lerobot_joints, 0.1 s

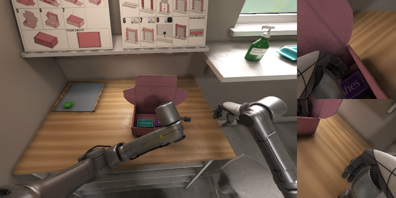R joints 8 37 -3 125 41 -86 8, 545 -351 821, 0 0 -100, 94 35 0, 36, tips 14 25 134, 25 77 135, 7 77 135, -11 77 132. L joints 34 4 -55 104 -4 -102 65, 552 -70 790, 0 0 -100, -100 -2 0, 66, tips 12 -8 134, 25 -91 136, 7 -91 136, -11 -91 131. Torso joints 671. Base. Head 2 45. Camera 136 1 1372, 71 3 -71, 4 -100 0
{"right_j1.pos": 8.0, "right_j2.pos": 37.2, "right_j3.pos": -2.7, "right_j4.pos": 125.5, "right_j5.pos": 40.7, "right_j6.pos": -86.1, "right_j7.pos": 7.7, "right_grip.pos": 35, "right_thumb_x.pos": 14.4, "right_thumb_y.pos": 25.0, "right_thumb_z.pos": 134.0, "right_index_x.pos": 25.3, "right_index_y.pos": 77.1, "right_index_z.pos": 135.4, "right_middle_x.pos": 6.6, "right_middle_y.pos": 77.1, "right_middle_z.pos": 134.9, "right_ring_x.pos": -11.3, "right_ring_y.pos": 77.2, "right_ring_z.pos": 131.7, "left_j1.pos": 33.8, "left_j2.pos": 3.5, "left_j3.pos": -55.3, "left_j4.pos": 103.8, "left_j5.pos": -4.0, "left_j6.pos": -101.8, "left_j7.pos": 64.8, "left_grip.pos": 64, "left_thumb_x.pos": 11.7, "left_thumb_y.pos": -8.5, "left_thumb_z.pos": 134.2, "left_index_x.pos": 25.4, "left_index_y.pos": -90.8, "left_index_z.pos": 135.6, "left_middle_x.pos": 6.7, "left_middle_y.pos": -90.6, "left_middle_z.pos": 135.5, "left_ring_x.pos": -11.2, "left_ring_y.pos": -91.3, "left_ring_z.pos": 131.4, "t1.pos": 671.1, "forward.pos": 0.0, "left.pos": 0.0, "turn_left.pos": 0.0, "pan.pos": 2.3, "tilt.pos": 44.7}

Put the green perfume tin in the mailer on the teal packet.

{"right_j1.pos": 8.0, "right_j2.pos": 37.2, "right_j3.pos": -2.7, "right_j4.pos": 125.5, "right_j5.pos": 40.7, "right_j6.pos": -86.1, "right_j7.pos": 7.7, "right_grip.pos": 35, "right_thumb_x.pos": 14.3, "right_thumb_y.pos": 25.0, "right_thumb_z.pos": 134.0, "right_index_x.pos": 25.3, "right_index_y.pos": 77.7, "right_index_z.pos": 135.4, "right_middle_x.pos": 6.6, "right_middle_y.pos": 77.0, "right_middle_z.pos": 134.9, "right_ring_x.pos": -11.2, "right_ring_y.pos": 77.1, "right_ring_z.pos": 131.5, "left_j1.pos": 33.9, "left_j2.pos": 3.5, "left_j3.pos": -55.2, "left_j4.pos": 103.8, "left_j5.pos": -3.9, "left_j6.pos": -101.8, "left_j7.pos": 64.7, "left_grip.pos": 62, "left_thumb_x.pos": 11.7, "left_thumb_y.pos": -10.5, "left_thumb_z.pos": 134.2, "left_index_x.pos": 25.3, "left_index_y.pos": -91.4, "left_index_z.pos": 135.6, "left_middle_x.pos": 6.7, "left_middle_y.pos": -91.4, "left_middle_z.pos": 135.5, "left_ring_x.pos": -11.2, "left_ring_y.pos": -92.1, "left_ring_z.pos": 131.3, "t1.pos": 671.1, "forward.pos": 0.1, "left.pos": 0.0, "turn_left.pos": 0.0, "pan.pos": 2.3, "tilt.pos": 44.7}
